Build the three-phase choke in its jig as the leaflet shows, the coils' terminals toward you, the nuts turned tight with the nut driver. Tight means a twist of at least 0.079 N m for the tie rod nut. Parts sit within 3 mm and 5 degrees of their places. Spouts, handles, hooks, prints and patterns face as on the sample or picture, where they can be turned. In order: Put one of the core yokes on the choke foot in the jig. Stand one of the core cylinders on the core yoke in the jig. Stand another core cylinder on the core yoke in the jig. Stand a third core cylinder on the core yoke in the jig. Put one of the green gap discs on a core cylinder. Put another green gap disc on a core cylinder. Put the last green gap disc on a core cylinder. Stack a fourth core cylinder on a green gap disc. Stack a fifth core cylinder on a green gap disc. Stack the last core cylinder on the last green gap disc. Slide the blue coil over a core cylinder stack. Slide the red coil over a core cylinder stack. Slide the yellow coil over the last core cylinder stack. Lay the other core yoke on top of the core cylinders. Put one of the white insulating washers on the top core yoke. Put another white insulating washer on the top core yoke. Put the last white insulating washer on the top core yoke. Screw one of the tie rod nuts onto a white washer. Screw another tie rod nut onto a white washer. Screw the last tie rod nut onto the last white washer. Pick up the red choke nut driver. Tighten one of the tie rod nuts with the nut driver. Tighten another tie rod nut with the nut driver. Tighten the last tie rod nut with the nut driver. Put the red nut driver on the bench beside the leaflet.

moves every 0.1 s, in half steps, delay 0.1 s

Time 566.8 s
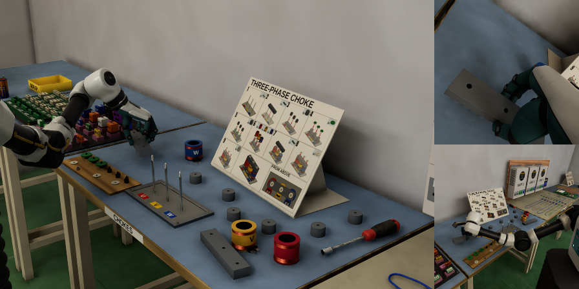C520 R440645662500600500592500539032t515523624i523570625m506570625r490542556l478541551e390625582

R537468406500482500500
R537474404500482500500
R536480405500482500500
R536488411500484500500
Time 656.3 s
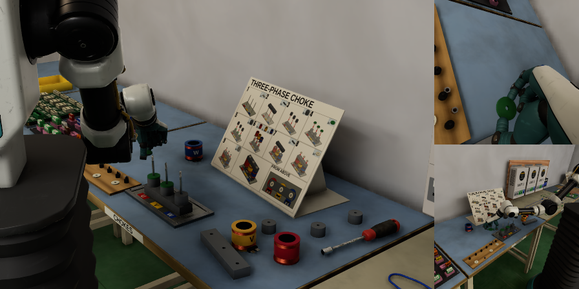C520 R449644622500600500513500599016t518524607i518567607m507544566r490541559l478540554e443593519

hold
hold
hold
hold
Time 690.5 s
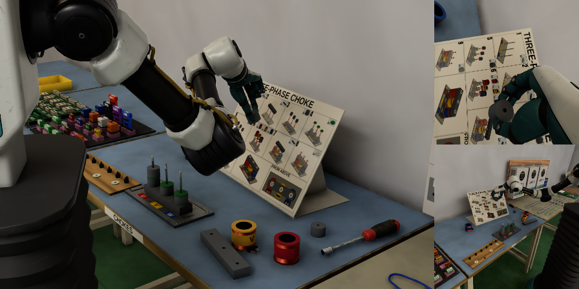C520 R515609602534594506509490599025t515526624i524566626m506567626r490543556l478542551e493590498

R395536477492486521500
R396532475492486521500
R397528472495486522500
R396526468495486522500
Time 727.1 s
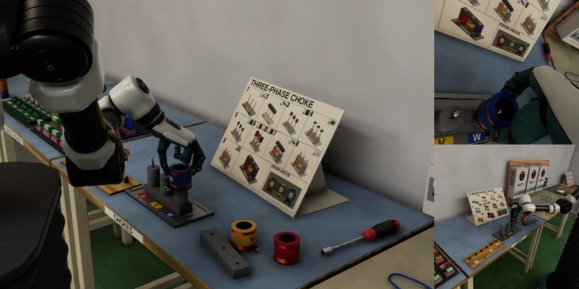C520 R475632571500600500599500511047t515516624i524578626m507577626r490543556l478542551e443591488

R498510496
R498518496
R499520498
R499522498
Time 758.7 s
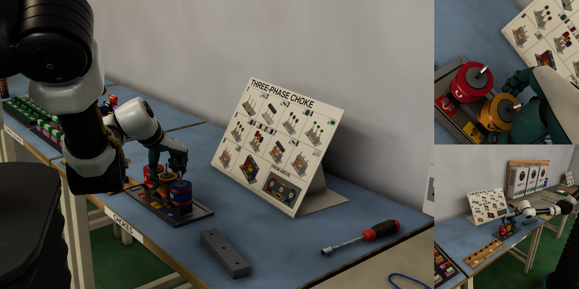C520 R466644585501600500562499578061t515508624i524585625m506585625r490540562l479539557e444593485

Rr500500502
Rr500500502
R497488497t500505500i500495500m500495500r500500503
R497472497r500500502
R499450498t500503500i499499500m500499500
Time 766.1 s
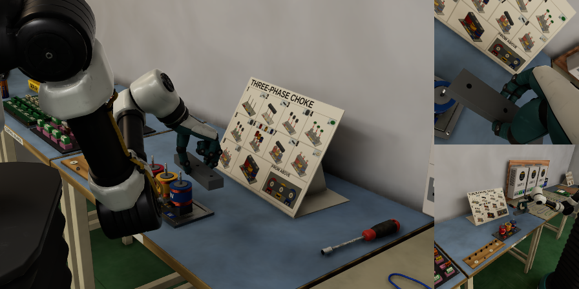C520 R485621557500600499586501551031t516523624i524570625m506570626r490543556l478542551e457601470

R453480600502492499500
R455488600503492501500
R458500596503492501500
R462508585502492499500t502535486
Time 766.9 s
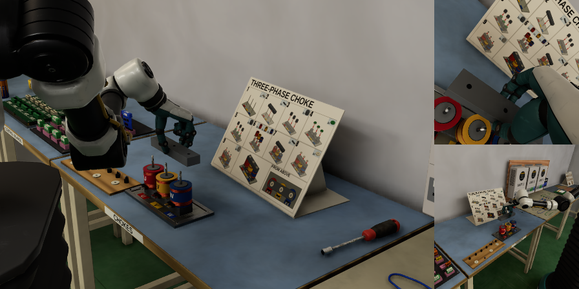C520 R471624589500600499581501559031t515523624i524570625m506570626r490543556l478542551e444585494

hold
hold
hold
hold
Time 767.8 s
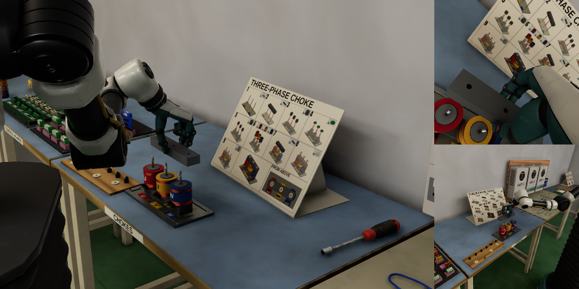C520 R471624589500600499581501559031t515523624i524570625m506570626r490543556l478542551e444585494

R476504482
R470510478498498496500
R476506480498498496500
R483504486
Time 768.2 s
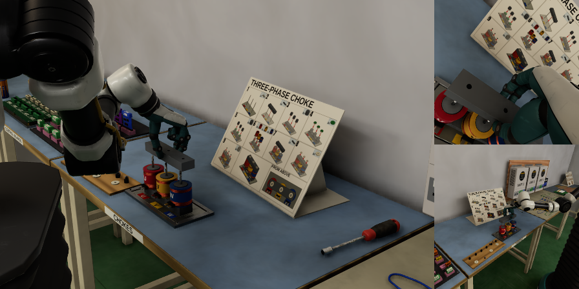C520 R467626586502600498580500560031t515523624i524570625m506570626r490543556l478542551e442587492

R495502494
R499500498
R499498498
hold
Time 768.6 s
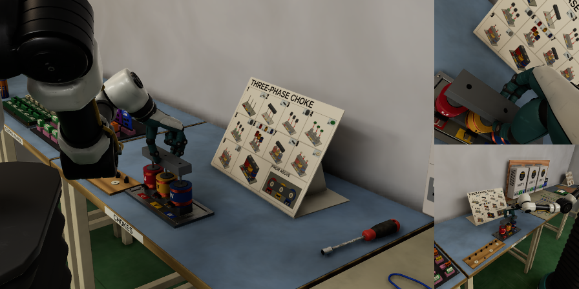C520 R466629585502600498580500560031t515523624i524570625m506570626r490543556l478542551e440588490

hold
hold
R499500498
R499512498
R499520498
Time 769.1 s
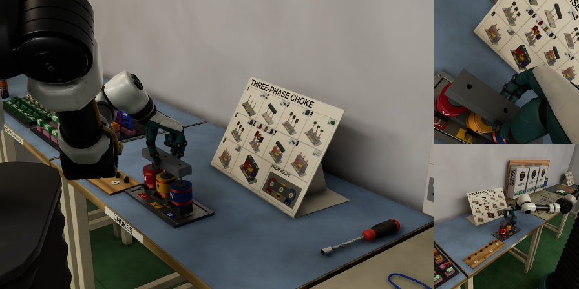C520 R466630585502600498580500560031t515523624i524570625m506570626r490543556l478542551e440588490

R499520498
R498516496
R498508496
R497498497500500500500
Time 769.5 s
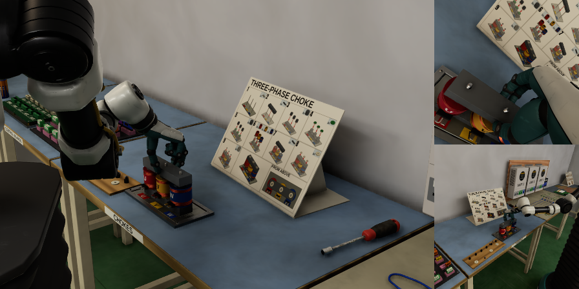C520 R466636585502600498580500560031t515523624i524570625m506570626r490543556l478542551e441589490

hold
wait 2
R499496498t501519495i498490498m500490497
Rt501500500i500499500m500499500
Rt500498500i500502500m500502500
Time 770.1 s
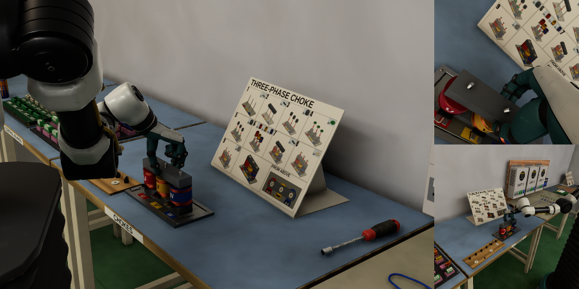C520 R466637585502600498580500560032t515523624i524570625m506570626r490543556l478542551e441589490

Rt500497500i501504500m500504500
Rt500494500i500508500m500507500r500499502l500499501
Ri500506500m500505500r500497503l501498505
Rt500497500i500502500m500503499r500498506l500499503
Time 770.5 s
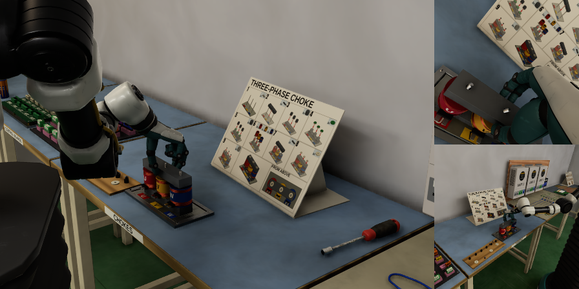C520 R466636585502600498580500560046t515516625i524577625m506577626r490541558l478541553e441588490

Rt500501500i500499500m500500499r500499504l501499505
Rr500500503l501499504
Rr500500502
Rr500500502l500499502
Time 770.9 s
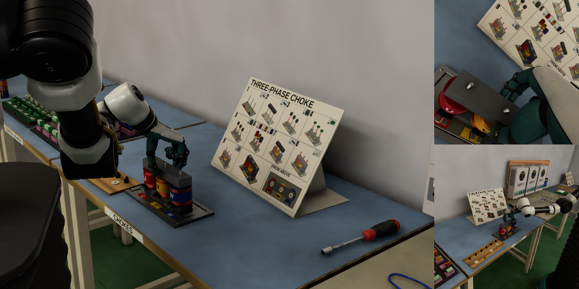C520 R466637585502600497580500560045t515517624i524577625m506577625r490540562l479540558e441588490

Rr500500502
Rr500500502l500500501
R498488496r500500502
R498474496
R497462499
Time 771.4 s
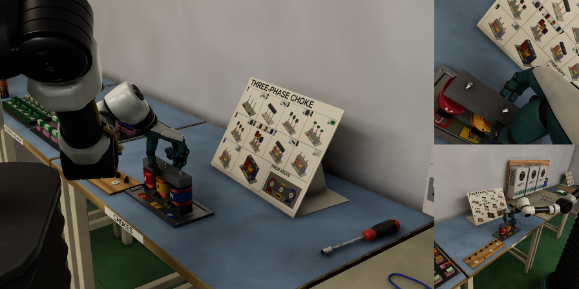C520 R466635584502600497580500560045t515517625i524577625m506577625r490540566l478539559e441589490

R497460499
R497468499
R498482496
hold
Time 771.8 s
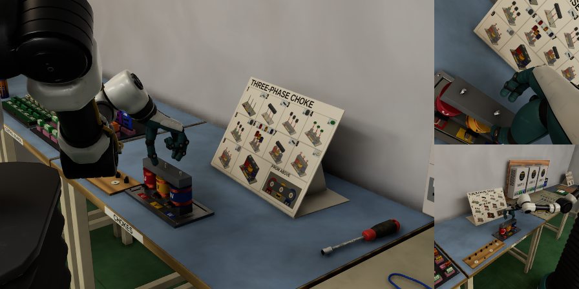C520 R466629585502600497580500560045t515517625i524577625m506577625r490540566l478539559e441588490

R499496498
hold
Rt499499500i499502500m500499500
Rt499493501i498509502m500491497
Rt499483501i495519501m499475480
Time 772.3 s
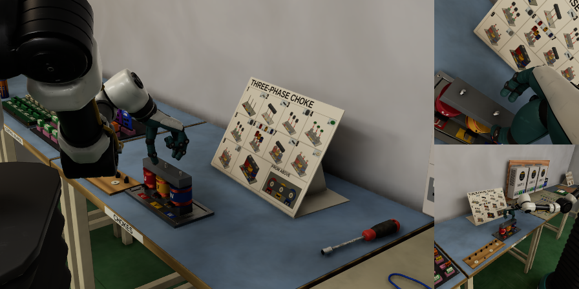C520 R466629585502600497580500560047t515515625i523580626m506574624r490540566l478539559e441588491

Rt500476499i495523499m500469460
Rt501479497i494518496m501480461
Ri496510497m501493473
Rt500494499
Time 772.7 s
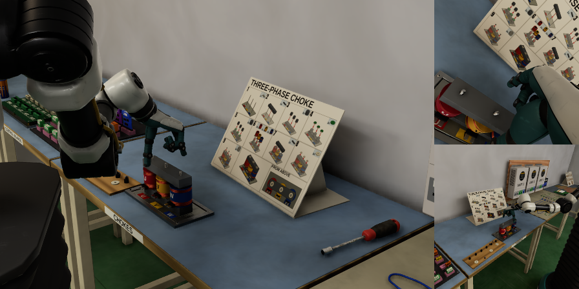C520 R466629585502600497580500560067t515492624i517603624m506544583r490540566l478539559e441588491

Rm500499494
Rm500500497
hold
hold
R505486487500506500500t500514502i499485502
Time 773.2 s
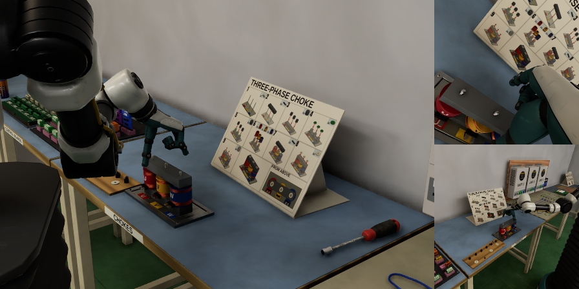C520 R466629585502600497580500560072t515488623i516606624m506544574r490540566l478539559e441588491

R514474474500512500500t500517500i499482498
R528462454500518500500t500514498i500485496
R538456439502522499500t500509492i501487484
R546456426502524499500t501511485i501489485
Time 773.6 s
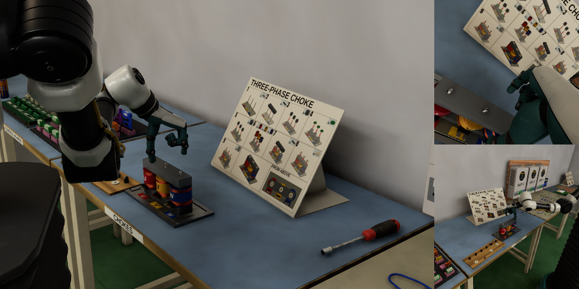C520 R470624578501600498586500551045t515505623i515586621m506544574r490540566l478539559e443592486

R548460421501524502500t501510485i501490489
R548466423501526502500t501511490i501492497
R545474429500524500500t500505496
R534486445500520500500t500506499
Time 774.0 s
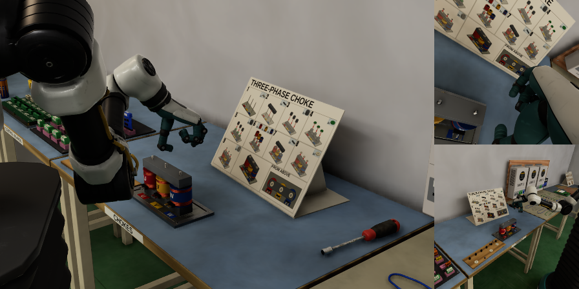C520 R480617563500600499594500535024t516518607i517572608m506544574r490540566l478539559e451597478

R522494461500516500500
R511496480497510499500
R501496493t500498500i500499500
Rt501501499i501495498m500500498r500501499l501500499
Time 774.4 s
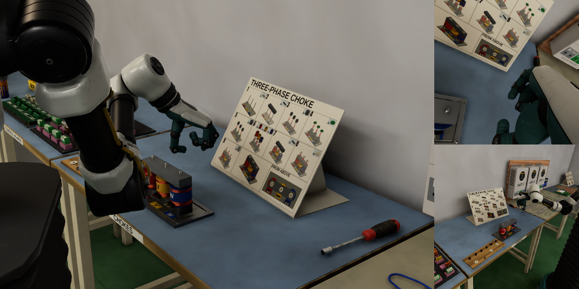C520 R485616556500600499596500526020t516522606i517570608m506544574r490540566l478539559e454598476

R497496499500500500500t500498500i500498499m500499500r500501500l501500500
R499496498t501502500i500502500m500500501r500500501
Rt500501500r500500501l500500501 B504503497
B512509493
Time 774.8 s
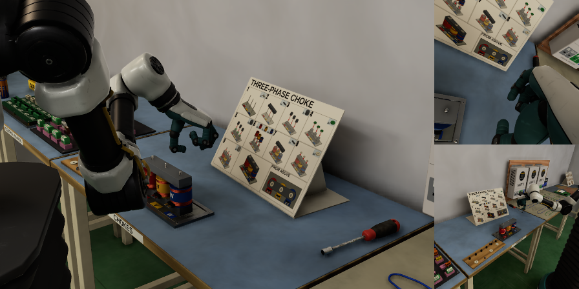C520 R485616556500600498596500526019t517522606i517568607m506543574r490540566l479539559e454598476

B521515488
B529520484
B536524480
B541528476
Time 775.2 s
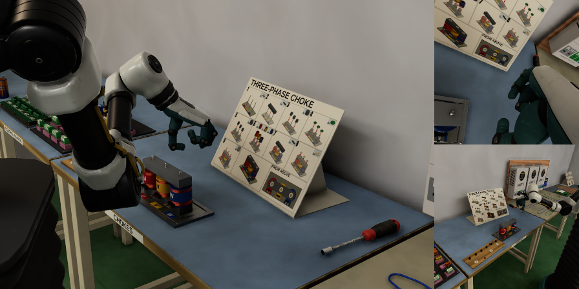C520 R482615561500600499597500522019t517523606i517571607m506544575r490540566l479539560e446598485

B544531474
B546532474
B546531474
B543529475
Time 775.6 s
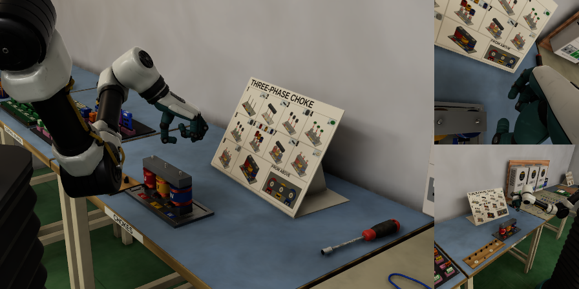C520 R477616573500600499599500515019t517523606i517571607m506544575r490540566l479539560e436598499

B541528476
B536525479
B529520483
B521514488
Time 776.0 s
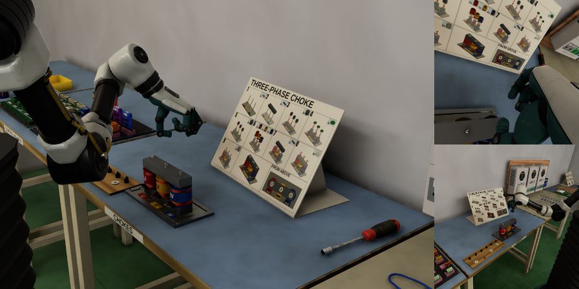C520 R474616582500600498600500509019t517523606i517571607m506544575r490540566l479539560e430598509

B512509493
B505504497
B505506496
R498496496 B511513491
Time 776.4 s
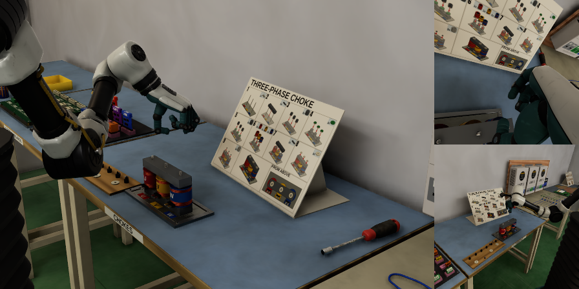C520 R473616586500600498600500506019t517523606i517571607m506544575r490540566l479539560e427598513

B519523485
B527531480
B533538476
B538543472
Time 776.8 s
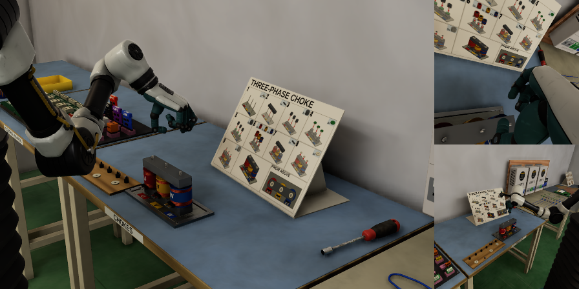C520 R469615590500600499600500501019t517523606i517571607m506544575r490540566l479539560e416598523

B542547469
B544549466
B545550466
B544549467
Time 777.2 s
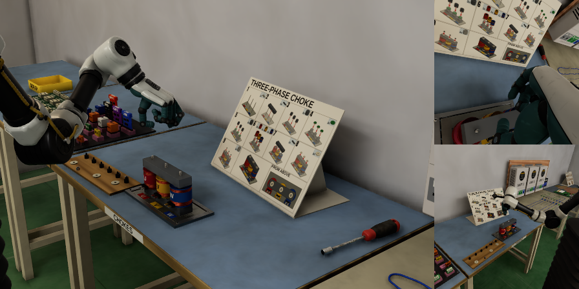C520 R462616599500600499600500493019t517523606i517571607m506544575r490540566l479539560e406598534

B542547469
B539543471
B534538474
B528532478
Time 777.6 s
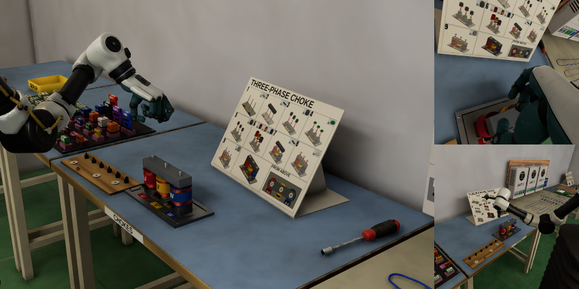C520 R455616610500600498599500484019t517523606i517571607m506544575r490540566l479539560e394598550

B521524484
B514516489
B506508495
B504506496
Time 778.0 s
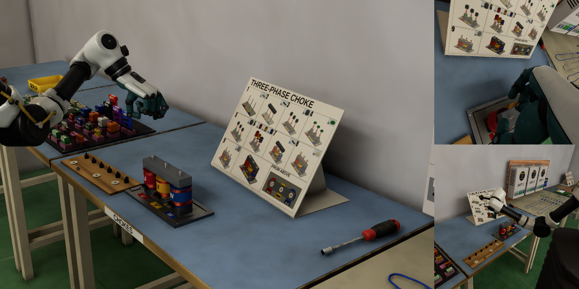C520 R451616616500600498598500479019t517523606i517571607m506544575r490540566l479539560e388598558

B507514493
B513526486
B519537480
B525547474
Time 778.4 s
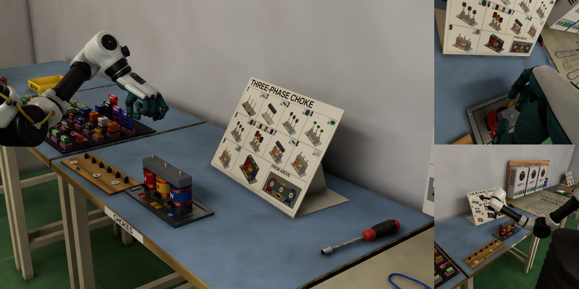C520 R451616615499600499597501476019t517523606i517571607m506544575r490540566l479539560e383598562

B529554471
B530556469
B530556469
B529554470
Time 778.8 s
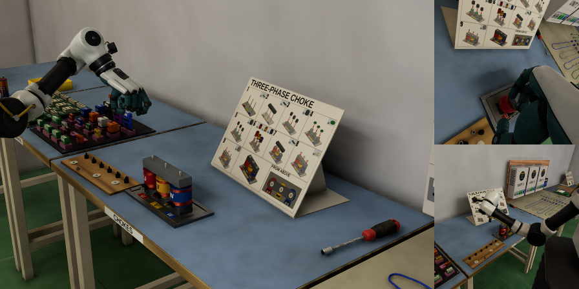C520 R437615627500600499595500467019t517523606i517571607m506544575r490540566l479539560e365598580

B526547473
B522541476
B516531482
B510520489
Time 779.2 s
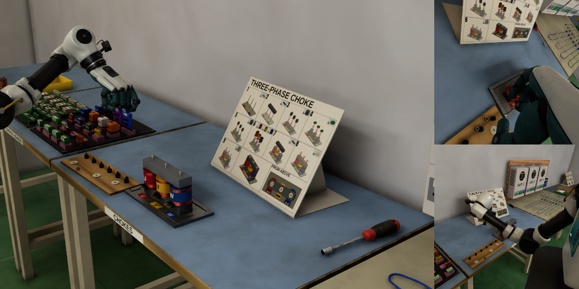C520 R430616634499600498592500461019t517523606i517571607m506544575r490540566l479539560e357598589

B504508496
hold
hold
hold
